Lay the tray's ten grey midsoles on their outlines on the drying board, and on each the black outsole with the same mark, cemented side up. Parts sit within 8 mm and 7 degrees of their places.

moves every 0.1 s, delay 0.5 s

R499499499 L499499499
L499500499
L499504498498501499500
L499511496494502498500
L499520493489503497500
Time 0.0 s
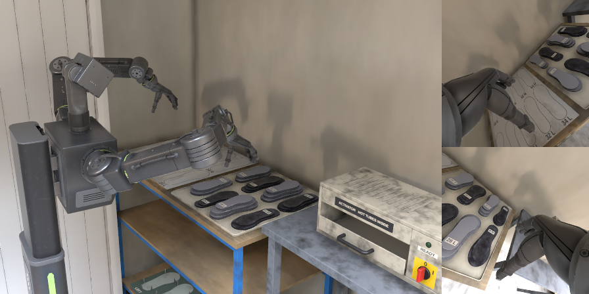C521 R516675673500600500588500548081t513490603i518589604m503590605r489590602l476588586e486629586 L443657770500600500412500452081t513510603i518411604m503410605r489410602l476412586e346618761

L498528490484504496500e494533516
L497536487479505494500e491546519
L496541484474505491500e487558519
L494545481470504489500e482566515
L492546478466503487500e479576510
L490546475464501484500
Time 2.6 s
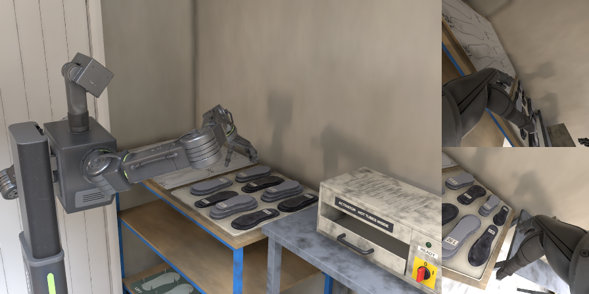C521 R516675673500600500588500548081t513490603i518589604m503590605r489590602l476588586e487629586 L408708753591480465460477411081t513510603i518411604m503410605r489410602l476412586e307707695

hold
hold
hold
hold
L499499499
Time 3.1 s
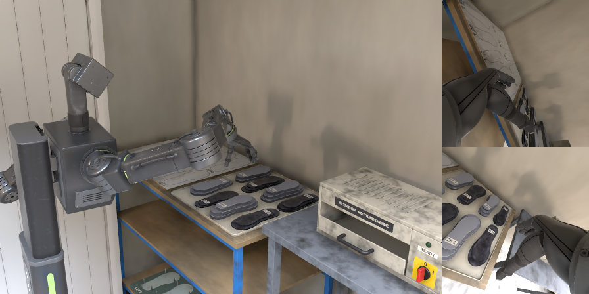C521 R516675673500600500588500548081t513490603i518589604m503590605r489590602l476588586e487629586 L402710754595476479472471408081t513510603i518411604m503410605r489410602l476412586e308705685

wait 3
L499501499
L500512500498499502500
L503533501495499505500e506507500
L507561499491498509500e512514500
L513592492487498514500e519520500
L520620478484500520500e524525501
L528642456481505526500e529528504
L533655429480511530500e533529505
L534657401482518533500e536529508
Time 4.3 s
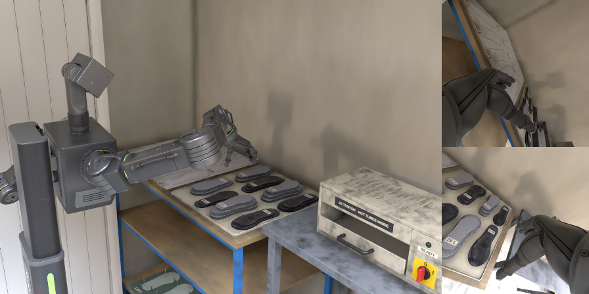C521 R516675673500600500588500548081t513490603i518589604m503590605r489590602l476588586e487629586 L403716754596478481474467409081t513510603i518411604m503410605r489410602l476412586e308706684

L530649378485525535500e538527510
L520634364490532535500
L506615362494537533500
L492595371499540529500e538520513
L481576389502540525500e535517511
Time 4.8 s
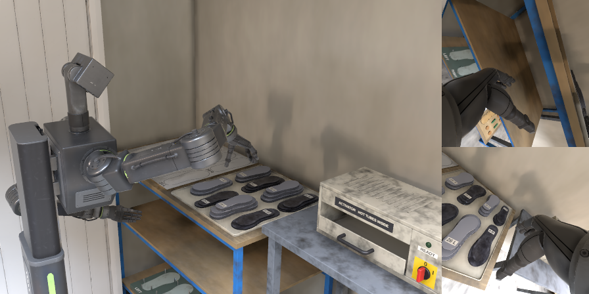C521 R516675673500600500588500548081t513490603i518589604m503590605r489590602l476588586e487629586 L413768740598501478483441421081t513510603i518411604m503410605r490410602l476412586e320717683

L474558413505536520500e531513509
L474542437505530514500
L478528460504522509500
L486516479
L492508492502506503500
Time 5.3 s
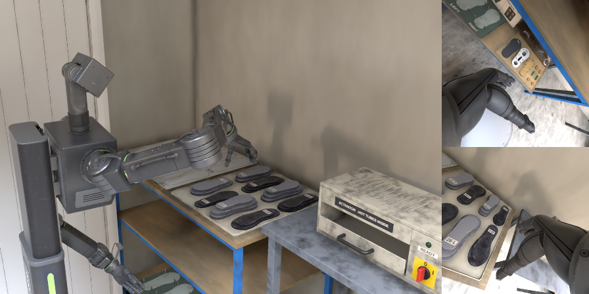C521 R516675673500600500588500548081t513490603i518589604m503590605r489590602l476588586e487629586 L419814692576532443482426435081t513510603i518411604m503410605r490410602l476412586e336727685

L497503498
hold
hold
hold
B501501501
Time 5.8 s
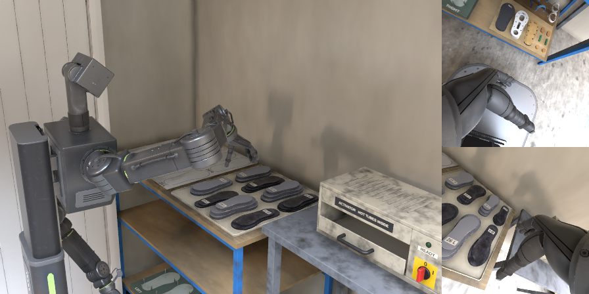C521 R516675673500600500588500548081t513490603i518589604m503590605r489590602l476588586e487629586 L410832665541547422472425440081t513510603i518411604m503410605r490410602l476412586e346731688

B504504508
B510510519
B516518532
B522525543
B527531553
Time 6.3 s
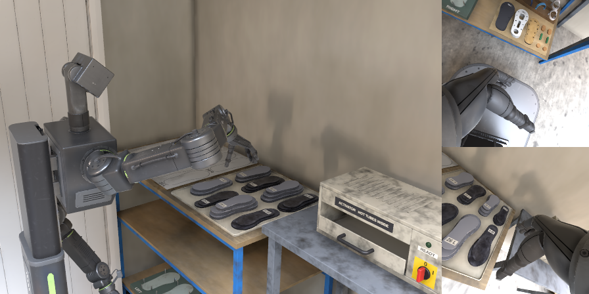C521 R516675673500600500588500548081t513490603i518589604m503590605r489590602l476588586e487629586 L409833665540548422472425439081t513510603i518411604m503410605r490410602l476412586e346731687

B532536562
B535540569
L499500500 B537543574
B538545578
B539546579
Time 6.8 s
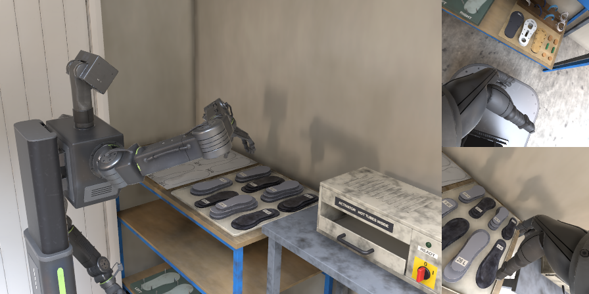C521 R514675699500600500582500557081t513490603i518589604m503590605r489590602l476588586e493629606 L409833679548549427479425437081t513510603i518411604m503410605r490410602l476412586e345731694

B539546579
R498499499 B538545576
B535542571
B532537565
B528532557
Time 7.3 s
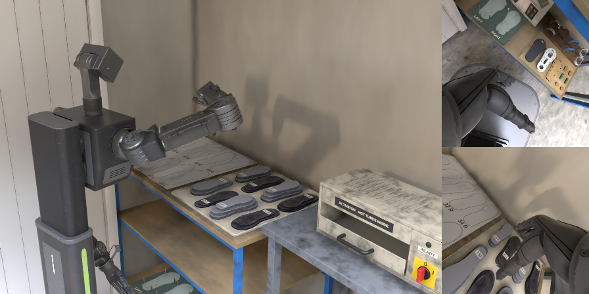C521 R502676756500600500566500575081t513490603i518589604m503590605r489590602l476588586e503629665 L404833712564549440495425434081t513510603i518411604m503410605r490410602l476412586e337731712

B524527547
B519521536
B513513524
B506506512
L501500499500500500500
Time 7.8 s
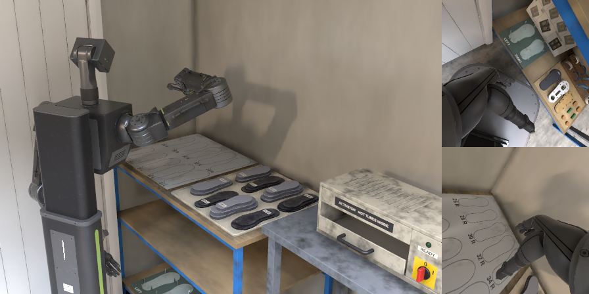C521 R467676820500600499541500591081t513490603i518589604m503590605r489590602l476588586e497629727 L387833749579548461514425435081t513510603i518411604m503410605r490410602l476412586e324731728

hold
hold
hold
hold
hold
